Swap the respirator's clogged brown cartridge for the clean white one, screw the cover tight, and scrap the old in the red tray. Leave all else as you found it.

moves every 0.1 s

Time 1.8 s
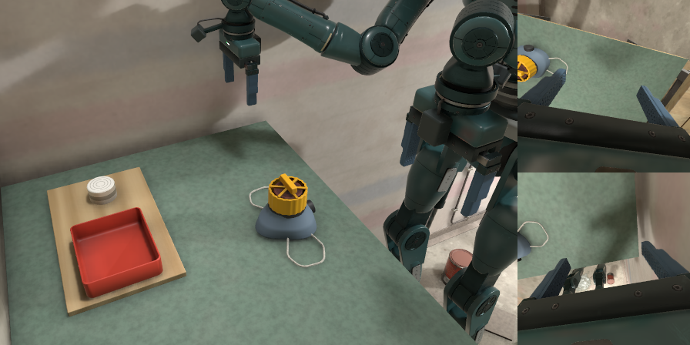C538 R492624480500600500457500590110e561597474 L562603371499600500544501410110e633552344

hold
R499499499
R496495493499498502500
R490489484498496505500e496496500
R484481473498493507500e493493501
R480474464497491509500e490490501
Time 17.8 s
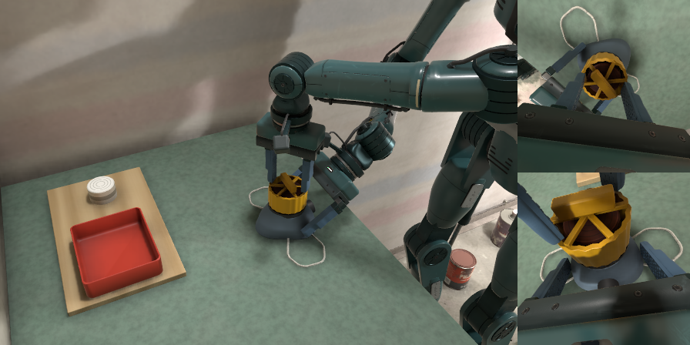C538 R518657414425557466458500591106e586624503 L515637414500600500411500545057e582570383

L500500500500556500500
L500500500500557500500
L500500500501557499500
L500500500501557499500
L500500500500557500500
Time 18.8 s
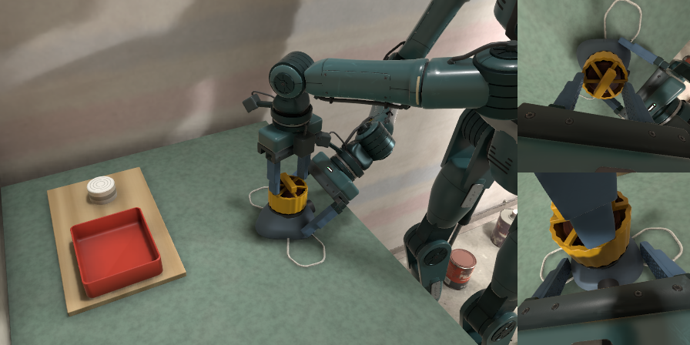C538 R518657414425557466458500591106e586624503 L515637414500600500582500558060e582569383

L500500500501524500500
L500500500500503500460
L500501500500482500460
L500501501500463500462
L500500500500450500500
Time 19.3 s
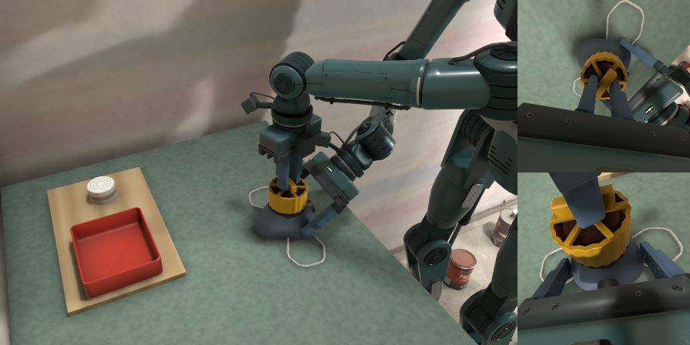C538 R518657414425557466458500591106e586624503 L515637414500600500566500575017e582569383

L500500500500444500500
L500500500500444501500
L500500500499444501500
L499500500500443500500
L499500499500443500500
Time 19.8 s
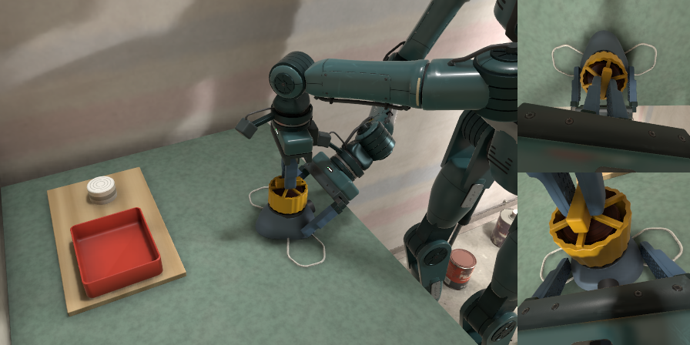C538 R518657414425557466458500591106e586624503 L515637414501600501471500596011e582569383

L500500499499443501500
L500500499499444501500
L499500499499444500500
L499500499499443500500
L500500499499444501500
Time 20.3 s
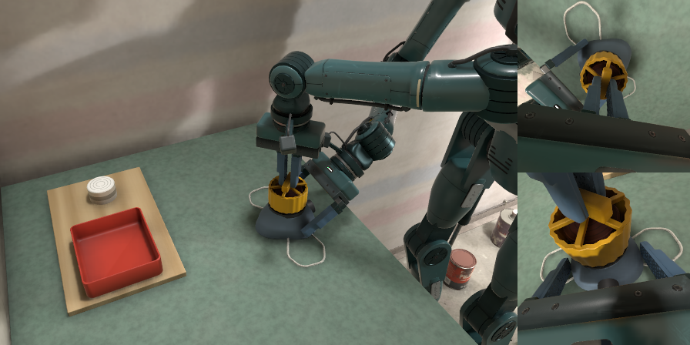C538 R518657414425557466458500591106e586624503 L515636414500600501403500525011e582570383

L500500499499447501500
L500500499499453500500
L500500499499463500500
L500500499499476500540
L500500499499497500540
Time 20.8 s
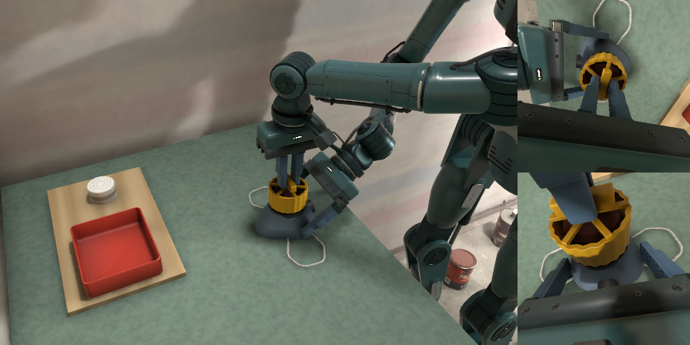C538 R518657414425557466458500591106e586624503 L515636414500600501407500462016e582570382

L500500501499517499540
L500500501499536499535
L500500501500549500500
L500500500500555500500
L500500500500557500500
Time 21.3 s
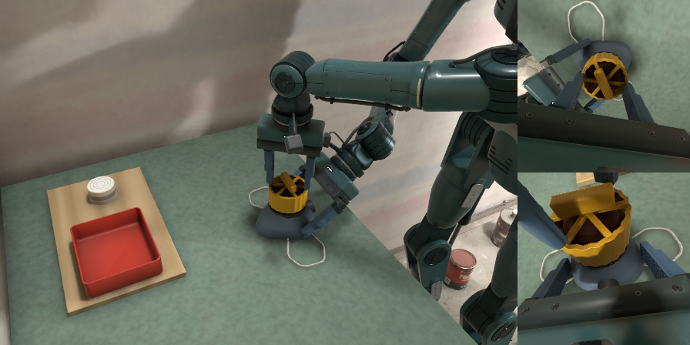C538 R518657414425557466458500591106e586624503 L515636414500600500407500536060e582570383

L499500500500557499500
L499500500500556499500
L500500500501557500500
L500500500501557500500
L500500499500557500500
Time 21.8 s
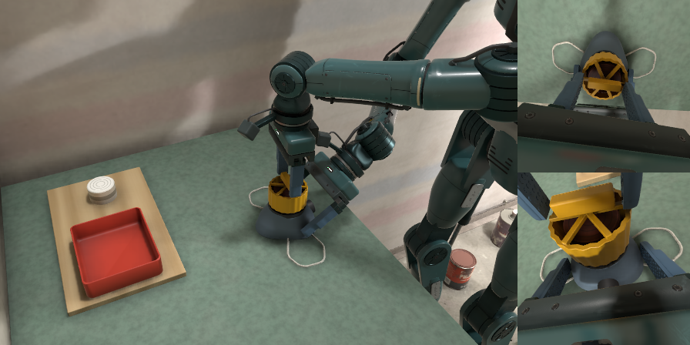C538 R518657414425557466458500591106e586624503 L515636414500600500482500598060e582569382

L500500500500557499500
L500500500500556499500
L500500500500555500460
L500501500500553500460
L500501500500547499460
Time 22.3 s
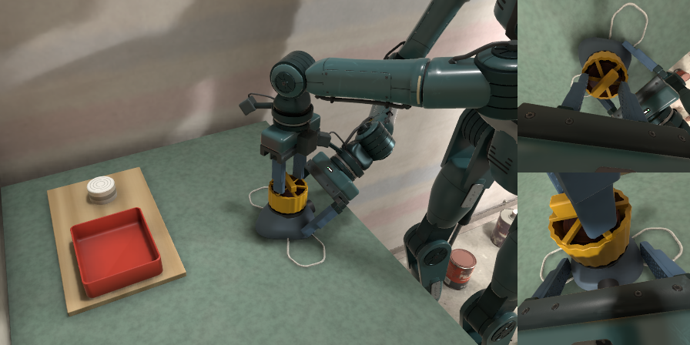C538 R518657414425557466458500591106e586624503 L515636414500600500572500569042e582568382

L500500501501537499460
L499500500501526500462
L499500499500514500500
hold
L500500500
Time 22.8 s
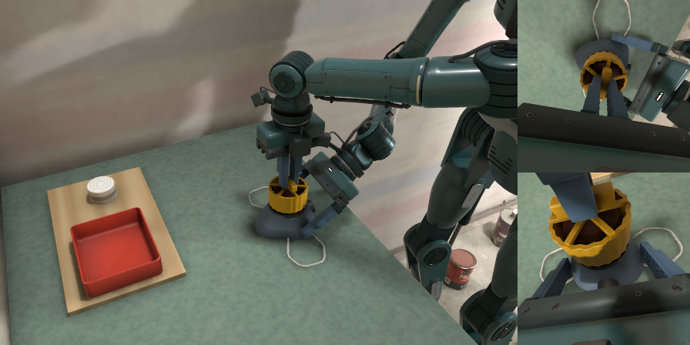C538 R518657414425557466458500591106e586624503 L515636414500600500591500542011e582568383

hold
L500500500500498500500
L500500500500489500500
L500500500500477500500
L500500500500463500500
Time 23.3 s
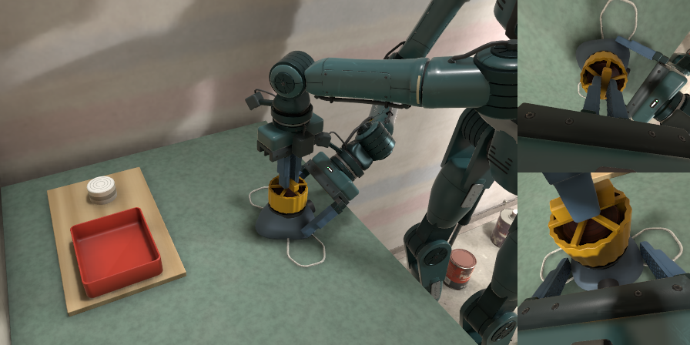C538 R518657414425557466458500591106e586624503 L515636414500600500579500561011e582568383

L500500500500452500500
L500500500499446501500
L500500500499445501500
L499500500500446501500
L499500500500446500500
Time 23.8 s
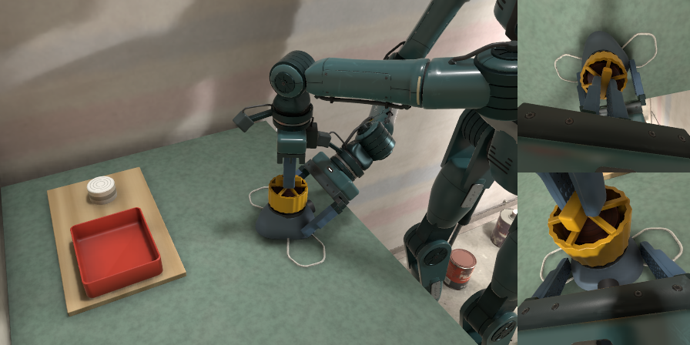C538 R518657414425557466458500591106e586624503 L515636414500600501495499600011e582569383

L499500500499445500500
L500500499499445501500e500505499
L500500499499445501500
L499500499499445501500
L499500499499445500500
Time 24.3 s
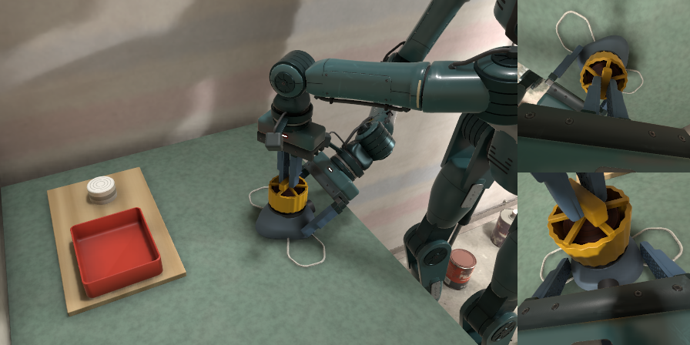C538 R518657414425557466458500591106e586624503 L515636414500600501413500550011e582570383

L499500499499446500500
L500500499499446500500
L500500499498446500500
L500500499498449500500
L500499499499454500500
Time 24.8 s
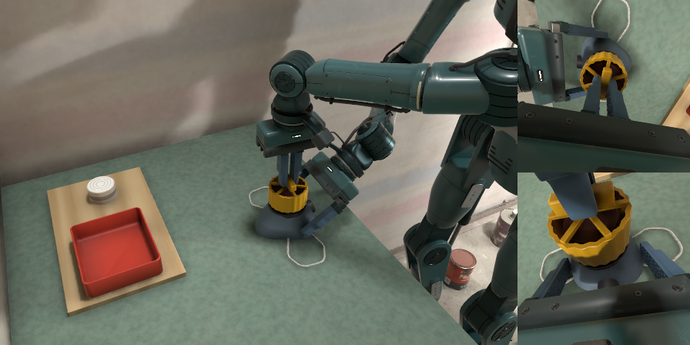C538 R518657414425557466458500591106e586624503 L515636414500600501409500459011e582571383

L500499499499464500500
L500499500499475500500
L500498500499487500500
L500496499
L500494499
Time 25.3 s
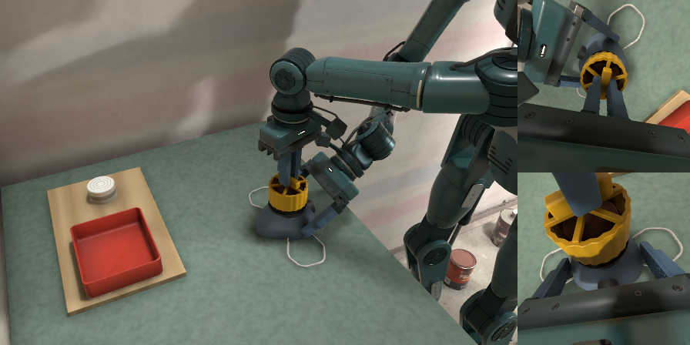C538 R518657414425557466458500591106e586624503 L515635414500600500426500433011e582571382

L500493500
L500490500
L500488500
L500487501
L500486500
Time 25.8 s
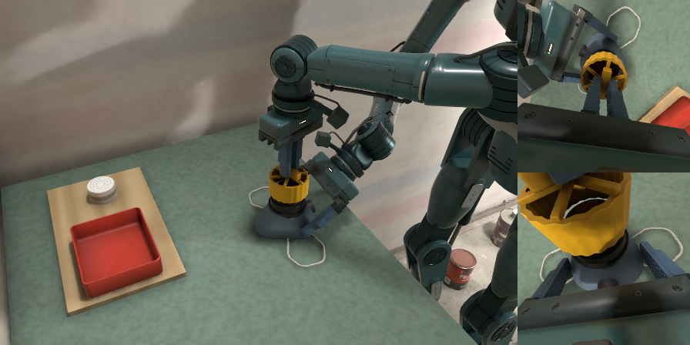C538 R518657414425557466458500591106e586624503 L515630414500600500426500433011e582568381

L502486496500505500500
L505487488500512499500
L511492476500526499500
R500502501500501500510 L517498465500538499500
L521501456501547499500
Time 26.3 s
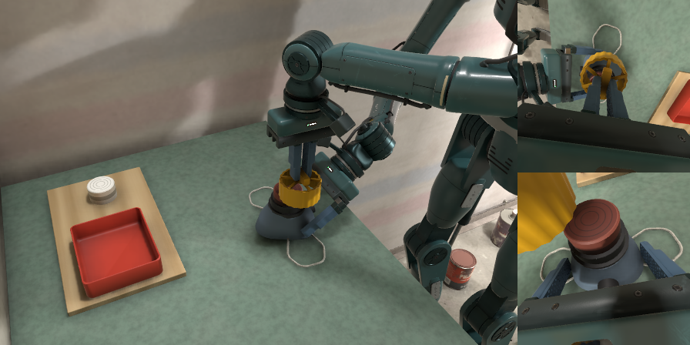C538 R518658414425557466458500591110e586624503 L520625403500600500405500470011e585566370

R500501501 L522501453501551499500
R502493501 L522500453501552499500
R503485501500500499500 L522500453500552499500
R502480501501500496500e491496501 L521500456500549500500
R498477500503500493476 L519500461500543500500
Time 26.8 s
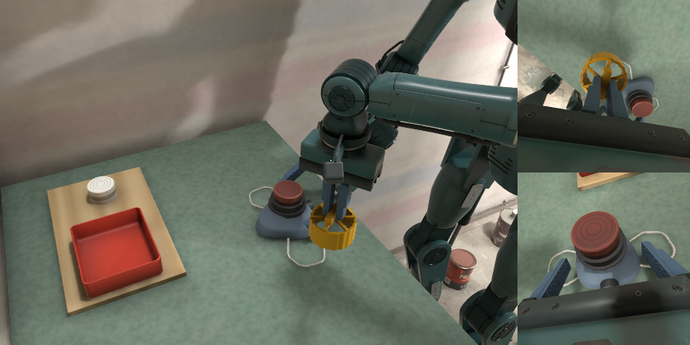C538 R519652415427560467459500591110e585624504 L531625378499600500418500557011e598565349

R495473498506500488500 L514500470500533499500
R494469496508500483500 L509500480500523499500
R494466496508500481500 L505500490500512500500
R494467497508499481500 L502500497500504500500
R496472497507499484500
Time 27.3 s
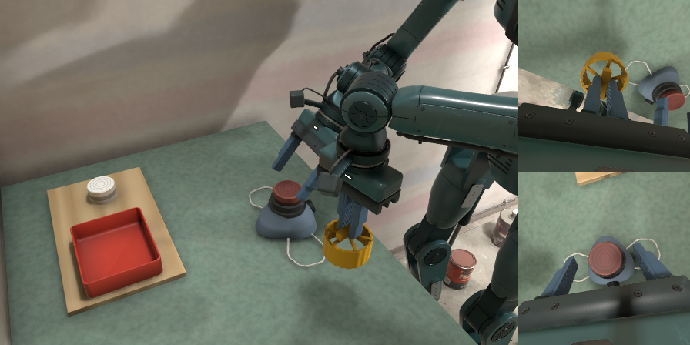C538 R516636414449583476458500591086e573615493 L535625371500600500437500578011e604564343

R497478498506500488500
R498488499503500493500
hold
hold
hold
hold
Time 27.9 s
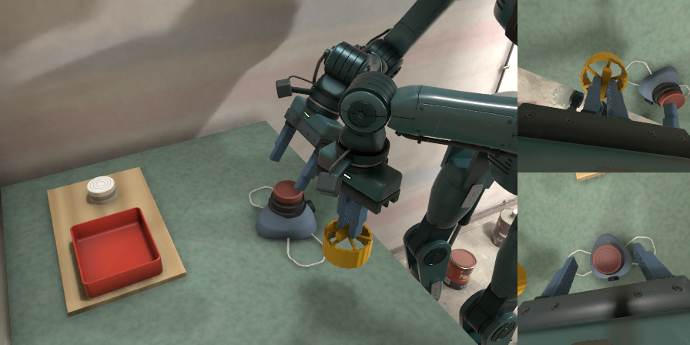C538 R515631413457588479457500590086e569610488 L534625371500600500437500578011e604564343

hold
R501501500
hold
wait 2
R500510500
R500519501
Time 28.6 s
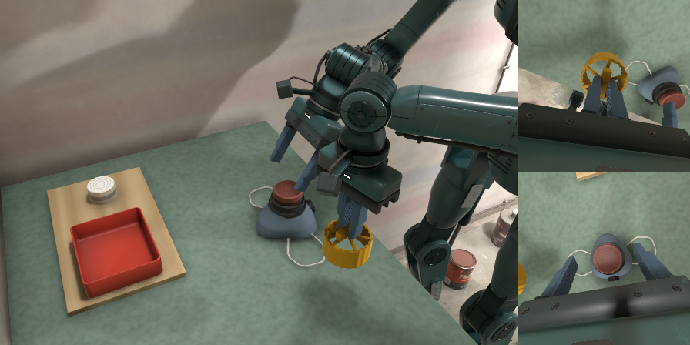C538 R516632413456588479457500590086e569611488 L534625371500600500437500578011e604564343

R500523501
R500521501500500500460
R500519501500500500460
R500515501500500500460
R500509500500500500467
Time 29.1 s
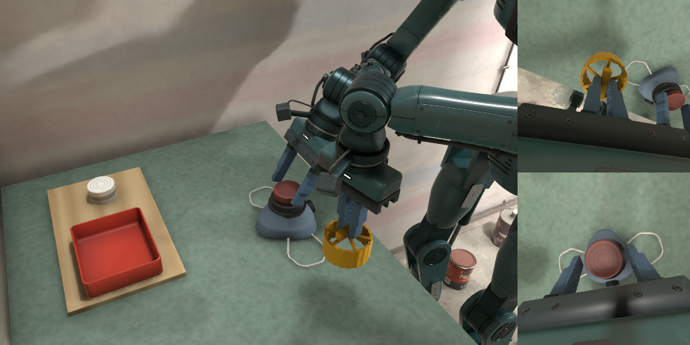C538 R516643413457588480457500591064e572613490 L534625371500600500437500578011e604564343

hold
hold
hold
R500496500500500500490
R500492500500500500490
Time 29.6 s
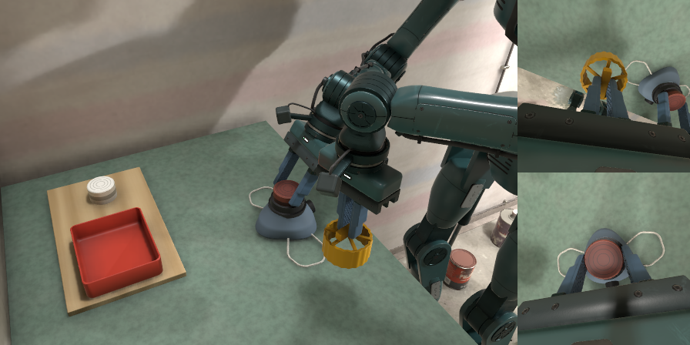C538 R516643413457588480457500590054e572614490 L534625371500600500437500578011e604564343

R500486500500500500490
R499484500e493494500
R494483502
R485484505500499500500
R470490511500498500500
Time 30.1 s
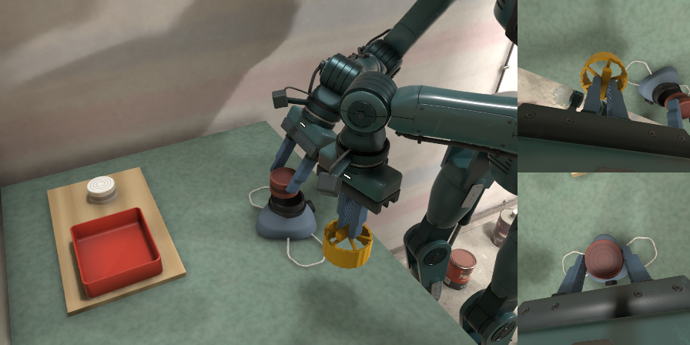C538 R513636414457588479457500590054e569610489 L534625371500600500437500578011e604564343

R456497516500497500500
R449502518500496500500
R449503518500496501500
R453507517500496501500
R458515516500497501500
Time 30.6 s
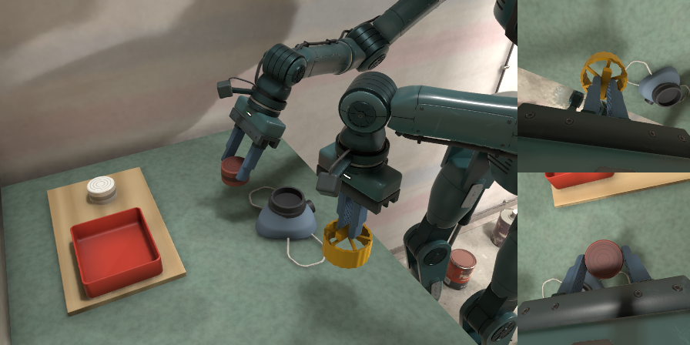C538 R488637423458588477451500587054e560602491 L534625371500600500437500578011e604564343

R472527511
R486537505500499500500
R496538501
R500532500
R502524499 L500500500
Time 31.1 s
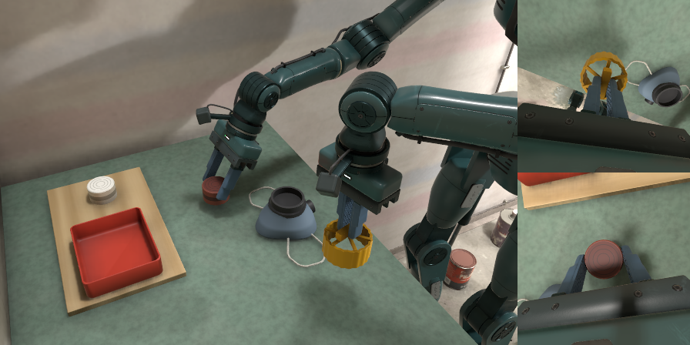C538 R480653426459588476450500586054e559600488 L534625371500600500437500578011e604564343

R501517500
R501510500
hold
L500500500
hold
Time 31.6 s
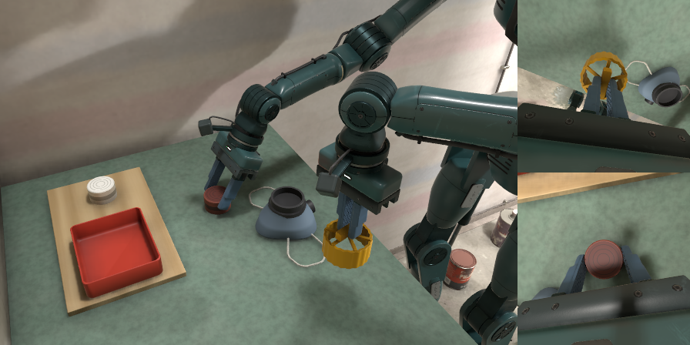C538 R481658426459588476449500586054e560600487 L534625371500600500437500578011e604564343

R500500500500500500516
hold
hold
hold
R500498500
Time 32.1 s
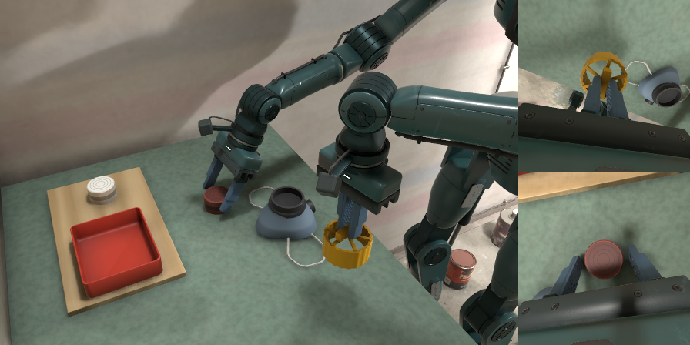C538 R481658426459588476449500586070e560600487 L534625371500600500437500578011e604564343

R500488500
R499477501500500500516
R497468505
R494466512500502500500
R488474527500506500500
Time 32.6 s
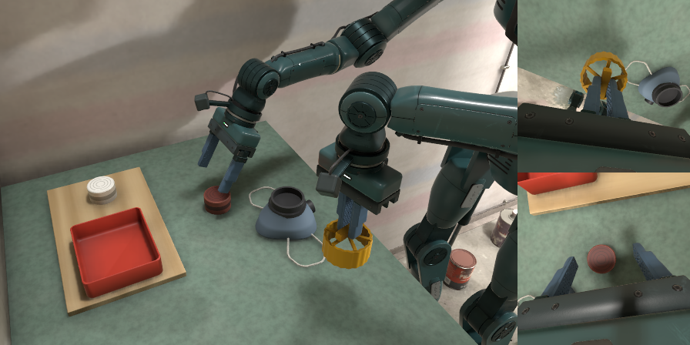C538 R479644429458588477451500587086e558600491 L534625371500600500437500578011e604564343

R481485542500509500500
R478493550500510500500
R478496549500509500500
R483498539500508500500
R488498527500506500500
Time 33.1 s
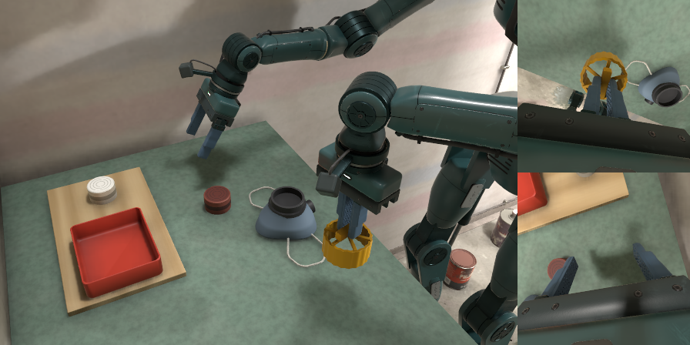C538 R469641452455588484466500594086e556599502 L534625371500600500437500578011e604564343

R494499514
hold
hold
hold
B503500500
B513501500
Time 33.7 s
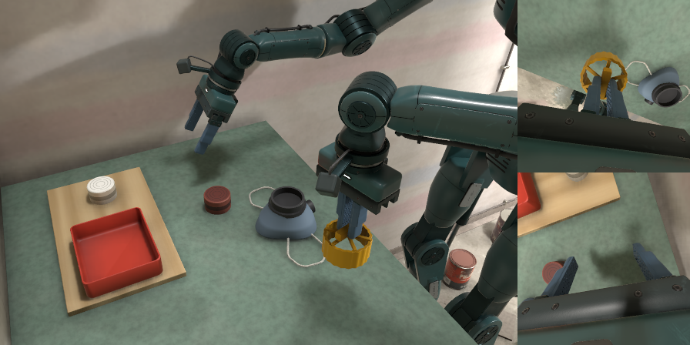C538 R468641454455588485467500594086e555599503 L534624371500600500437500578011e603564343

B528503500
B542505500
B552506500
B559507500
B562508500
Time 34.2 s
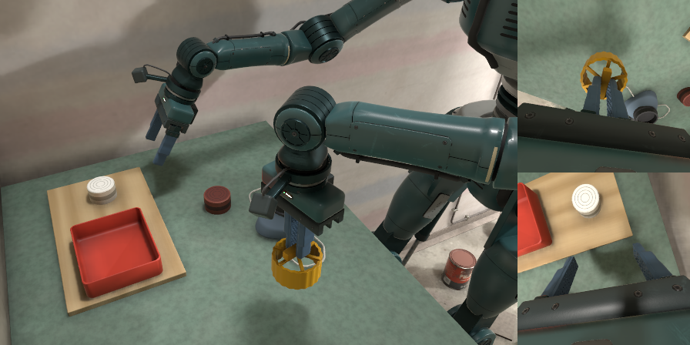C538 R445641443455588484467500594086e536599494 L511625360500600500437500578011e584564333

B562508501
B557507501
B548506500
B536504500
B523502500
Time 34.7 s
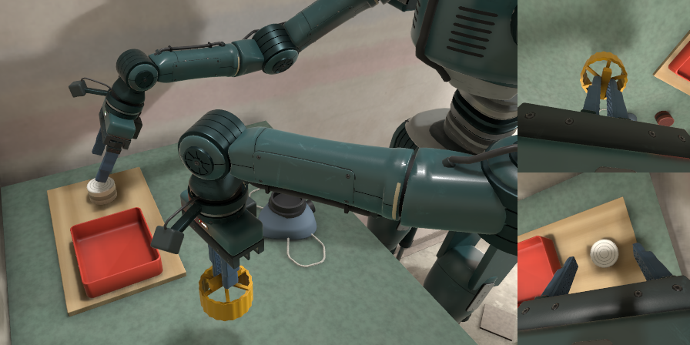C538 R422642432455588485467500594086e510599481 L489625349501600500437500578011e559564321

hold
hold
hold
hold
hold
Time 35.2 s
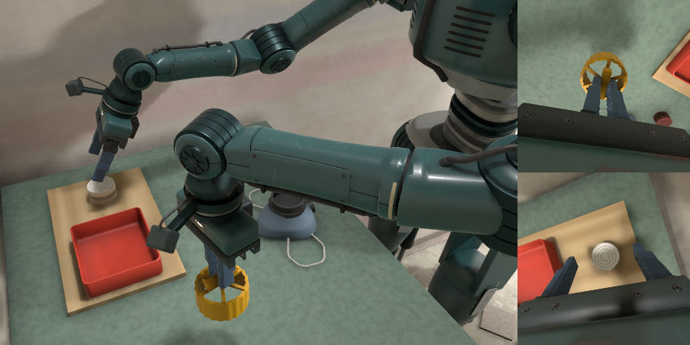C538 R421641431455588484467500594086e508599480 L487625348500600500437500578011e557564320

hold
hold
R500501500
R500511499
R500521498
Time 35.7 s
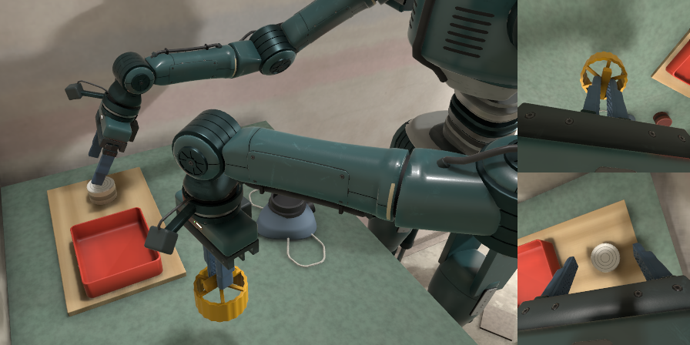C538 R421644431455588484467500594086e508599480 L487625348500600500437500578011e556564320

R500526499
R500524499500500500460
R500520499500500500460
R500516500500500500460
R500509501
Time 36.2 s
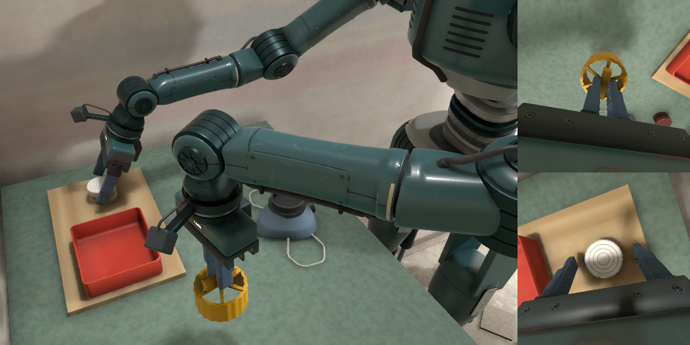C538 R421655431455588484467500594086e510600477 L487625348500600500437500578011e556564320

R500503500
hold
R500499500500500500460
hold
R500500500
